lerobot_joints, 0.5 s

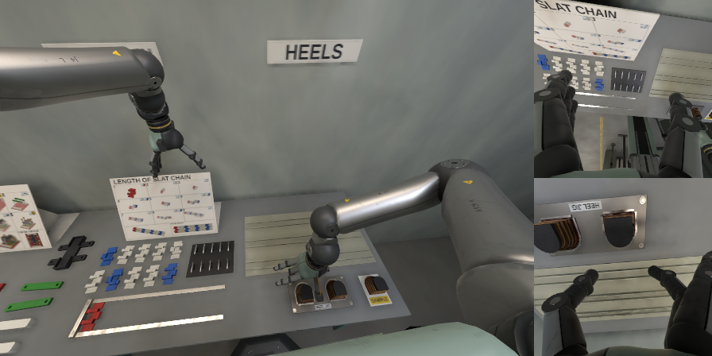R joints 81 42 -115 132 -69 -30 89, 332 -176 922, 8 1 -100, 4 100 2, 69, tips 0 -44 145, 23 101 131, 0 43 146, -23 103 129. L joints 122 21 -128 72 -75 36 -134, 639 221 1197, 0 0 -100, 0 -100 0, 126, tips 0 76 145, 23 -74 147, 0 -74 147, -23 -74 147. Torso joints 863. Base. Camera 137 -12 1593, 71 -10 -69, -14 -99 0
{"right_j1.pos": 81.4, "right_j2.pos": 42.2, "right_j3.pos": -114.8, "right_j4.pos": 132.3, "right_j5.pos": -69.4, "right_j6.pos": -29.7, "right_j7.pos": 89.1, "right_grip.pos": 55, "right_thumb_x.pos": 0.0, "right_thumb_y.pos": -44.0, "right_thumb_z.pos": 145.0, "right_index_x.pos": 23.0, "right_index_y.pos": 101.2, "right_index_z.pos": 130.5, "right_middle_x.pos": 0.0, "right_middle_y.pos": 42.6, "right_middle_z.pos": 146.4, "right_ring_x.pos": -23.0, "right_ring_y.pos": 102.6, "right_ring_z.pos": 129.2, "left_j1.pos": 121.6, "left_j2.pos": 20.7, "left_j3.pos": -128.3, "left_j4.pos": 71.7, "left_j5.pos": -75.1, "left_j6.pos": 35.7, "left_j7.pos": -134.3, "left_grip.pos": 100, "left_thumb_x.pos": 0.0, "left_thumb_y.pos": 75.7, "left_thumb_z.pos": 144.9, "left_index_x.pos": 23.0, "left_index_y.pos": -74.1, "left_index_z.pos": 146.5, "left_middle_x.pos": 0.0, "left_middle_y.pos": -74.1, "left_middle_z.pos": 146.5, "left_ring_x.pos": -23.0, "left_ring_y.pos": -74.1, "left_ring_z.pos": 146.5, "t1.pos": 862.6, "forward.pos": 0.0, "left.pos": 0.0, "turn_left.pos": 0.0}

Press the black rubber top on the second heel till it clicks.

{"right_j1.pos": 86.1, "right_j2.pos": 42.1, "right_j3.pos": -109.1, "right_j4.pos": 120.4, "right_j5.pos": -70.6, "right_j6.pos": -17.6, "right_j7.pos": 78.7, "right_grip.pos": 55, "right_thumb_x.pos": 0.0, "right_thumb_y.pos": -44.4, "right_thumb_z.pos": 145.0, "right_index_x.pos": 23.0, "right_index_y.pos": 103.0, "right_index_z.pos": 128.8, "right_middle_x.pos": 0.0, "right_middle_y.pos": 42.7, "right_middle_z.pos": 146.3, "right_ring_x.pos": -23.0, "right_ring_y.pos": 102.1, "right_ring_z.pos": 129.3, "left_j1.pos": 121.7, "left_j2.pos": 20.8, "left_j3.pos": -128.2, "left_j4.pos": 71.8, "left_j5.pos": -75.1, "left_j6.pos": 35.7, "left_j7.pos": -134.2, "left_grip.pos": 100, "left_thumb_x.pos": 0.0, "left_thumb_y.pos": 75.7, "left_thumb_z.pos": 144.9, "left_index_x.pos": 23.0, "left_index_y.pos": -74.1, "left_index_z.pos": 146.5, "left_middle_x.pos": 0.0, "left_middle_y.pos": -74.1, "left_middle_z.pos": 146.5, "left_ring_x.pos": -23.0, "left_ring_y.pos": -74.0, "left_ring_z.pos": 146.5, "t1.pos": 862.6, "forward.pos": 0.0, "left.pos": 0.1, "turn_left.pos": 0.0}
